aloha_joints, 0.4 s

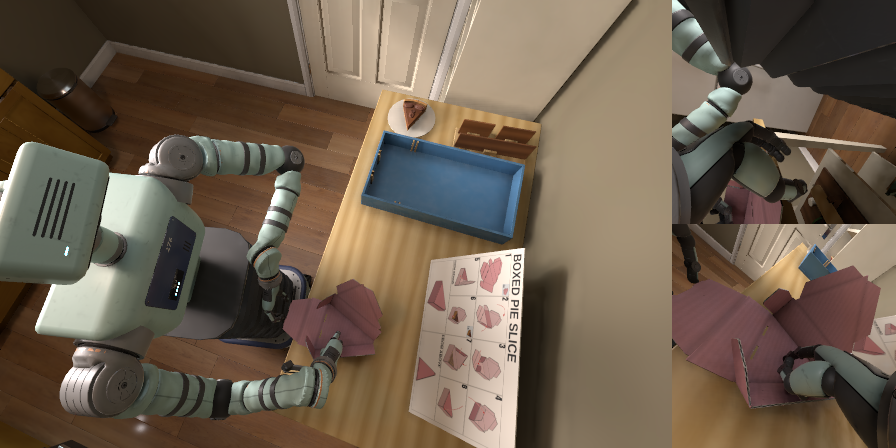R joints 24 13 -6 107 81 -126 9, 435 -154 17, -8 -14 -99, 47 87 -16, 0, tips 28 66 79, 24 92 102, 5 34 54. L joints 49 35 -82 126 40 -57 11, 271 -46 -8, 40 -15 -91, 25 97 -5, 36, tips 13 -15 105, 18 -63 105, 4 -63 105. Torso joints 287. Base. Camera 505 -107 971, -10 33 -94, 99 11 -6
[0.862, 0.612, -1.433, 2.197, 0.706, -0.999, 0.185, 0.44, 0.013, -0.015, 0.105, 0.018, -0.063, 0.105, 0.004, -0.063, 0.105, 0.418, 0.230, -0.111, 1.863, 1.420, -2.194, 0.154, 0.00, 0.028, 0.066, 0.079, 0.024, 0.092, 0.102, 0.005, 0.034, 0.054, 0.287, 0.000, 0.000, 0.000]

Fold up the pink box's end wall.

[0.954, 0.627, -1.396, 2.209, 0.816, -1.010, 0.198, 0.44, 0.013, -0.015, 0.105, 0.018, -0.064, 0.106, 0.004, -0.064, 0.105, 0.421, 0.229, -0.124, 1.848, 1.400, -2.201, 0.160, 0.00, 0.028, 0.067, 0.079, 0.023, 0.090, 0.103, 0.005, 0.034, 0.055, 0.287, 0.000, 0.000, 0.000]
